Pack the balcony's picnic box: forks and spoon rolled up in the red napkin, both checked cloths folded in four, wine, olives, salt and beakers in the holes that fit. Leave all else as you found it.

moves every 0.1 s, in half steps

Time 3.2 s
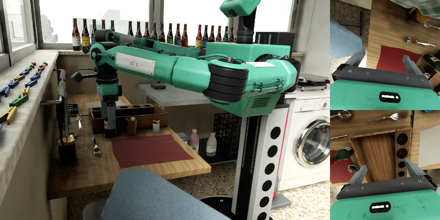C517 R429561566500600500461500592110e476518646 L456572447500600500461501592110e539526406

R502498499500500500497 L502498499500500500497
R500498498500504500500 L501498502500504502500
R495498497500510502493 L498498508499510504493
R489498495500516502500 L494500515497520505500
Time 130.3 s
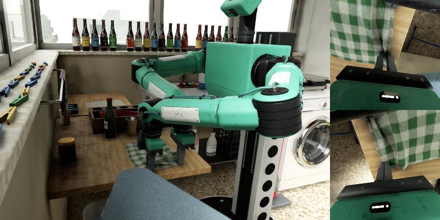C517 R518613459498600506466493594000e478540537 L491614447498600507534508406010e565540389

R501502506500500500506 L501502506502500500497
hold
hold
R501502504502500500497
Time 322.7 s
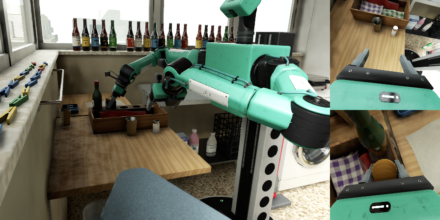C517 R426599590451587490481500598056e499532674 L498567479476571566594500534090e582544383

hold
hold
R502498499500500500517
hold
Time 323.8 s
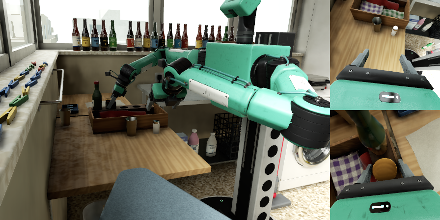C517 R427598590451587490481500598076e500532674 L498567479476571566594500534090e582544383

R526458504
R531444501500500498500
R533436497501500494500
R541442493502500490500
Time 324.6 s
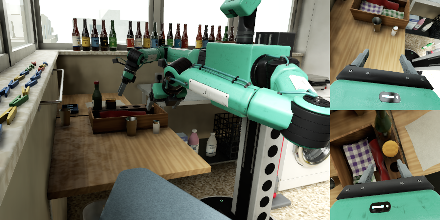C517 R444580586462592493481500598067e502529675 L498567479476571566594500534090e582544383

R591486437505500481497
R590490431503500480500
R589494428503500480497
R581500426502500482500
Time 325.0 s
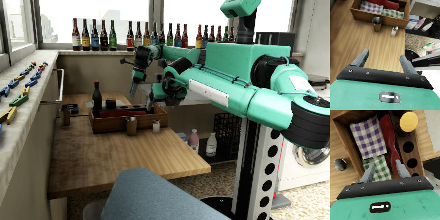C517 R463578572475597495481500598061e491525666 L499567479476571566594500534090e582544383

R575504423502498484500
R572510418502498484500
R570514418503498486495e431484406
R568518417501498486500e437488399
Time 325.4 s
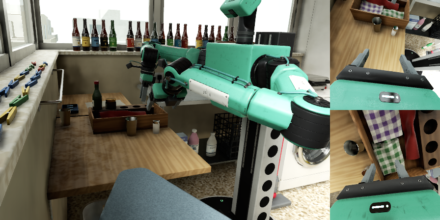C517 R477580556486599498480500598056e477522649 L498567479476571566594500534090e582544383

R564520420501498486500e444496405
R556524429501498486500e453506409
R547526439501500488496
R536532449500500490500
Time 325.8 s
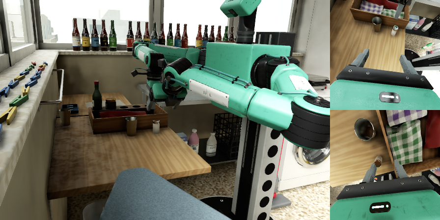C517 R489585541495600499479500598052e467523630 L499567478476571566594500534090e582543383

R528536459502500492500
R519534472501500494500
R512526482
R506514493
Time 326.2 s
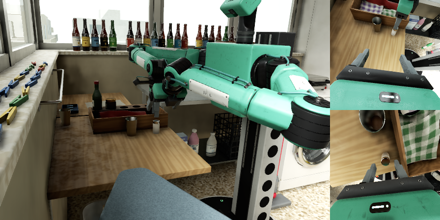C517 R493592534500600500479500598052e463527621 L499567478476571567594500534090e582543383

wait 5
R501500502
hold
R501500502
hold
hold
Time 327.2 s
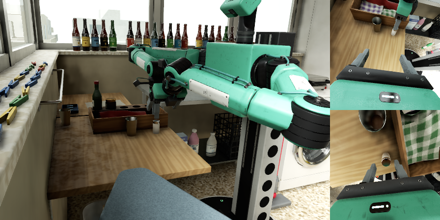C517 R493593534500600500479500598052e463527621 L499567478476571567594500534090e582543383

R503510505500500500497
R505524505500500500495
R505536505
R505540505
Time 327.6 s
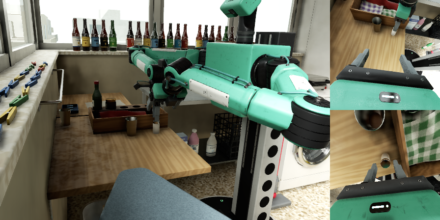C517 R494597534500600500479500598047e463530621 L499567478476571566594500534090e582543383

R505540505
R503536503e499512494
R502526500e499510498
R500514500500500500497e499506496
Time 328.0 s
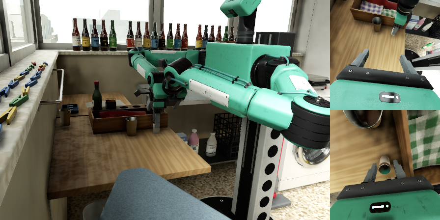C517 R494605535500600500479500598047e463533621 L499567478476571566594500534090e582544383

R502506500e498506500 Le498502501
hold
hold
R501500502
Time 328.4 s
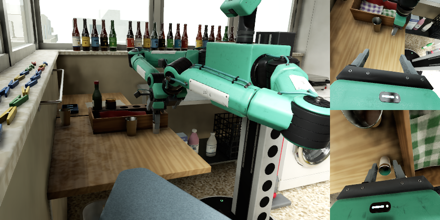C517 R494606535500600500479500598044e463534620 L499567478476571567594500534090e582544383

hold
R500498500500500500495
hold
R502498500500500500495
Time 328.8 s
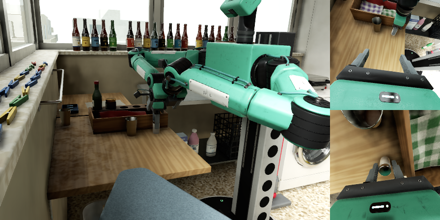C517 R494606535500600500479500598036e463534620 L499567478476571567594500534090e582544383

hold
R501498502500500502495
hold
R501498502500500500495
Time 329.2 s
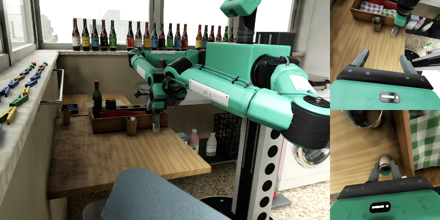C517 R494606535499600500479500598031e463534620 L499567478476571567594500534090e582544383

hold
R502500500500500500495
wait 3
R502494500
R502486500
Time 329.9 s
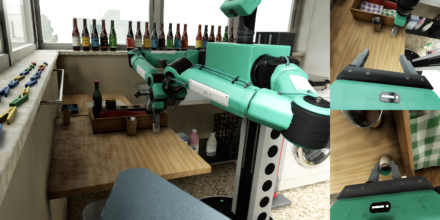C517 R494606535500600501479499598030e463534620 L499567478476571566594500534090e582544383

R502474500
R501462502
R501448504
R501436506
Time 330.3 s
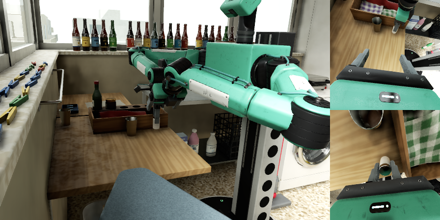C517 R494598535500600500479500598030e463530621 L499567478476571567594500534090e582544383

R500426508
R501428513
R498446524e511468531
R494464542500504500500
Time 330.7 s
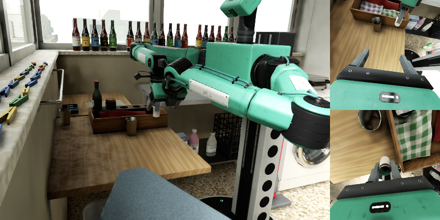C517 R494585538500600500479500598030e465523625 L499567478476571567594500534090e582544383

R488474569500506500500
R483480591500506500500
R480486602
R480492604500504500500
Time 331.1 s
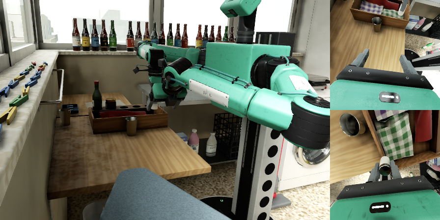C517 R490581554500600500483500599030e475523646 L499567478476571567594500534090e582544383

R482498603502506500500e578512608
R483500601502506500500e584514599
R481502600502504500500e591516595
R480502602502504500500
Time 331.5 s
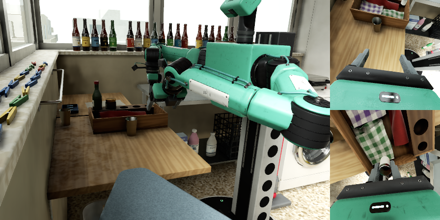C517 R486581575500600500486500599030e493526668 L499567478476571567594500534090e582544383

R481504600502506500500
R484504595
R484506585502504500500
R485506573500504500500
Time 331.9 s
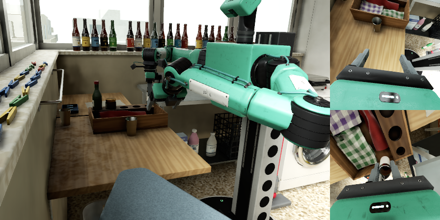C517 R482582595500600500489500599030e513531683 L499567479476571566594500534090e582544383

R488510559500504500500
R491514547
R493520537
R495524532502500500500
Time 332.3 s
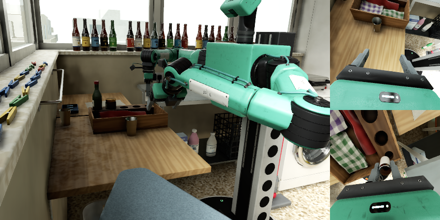C517 R479585606500600500491500600030e524533687 L499567479476571566594500534090e582544383

R497522522
R497518512
hold
R501502502
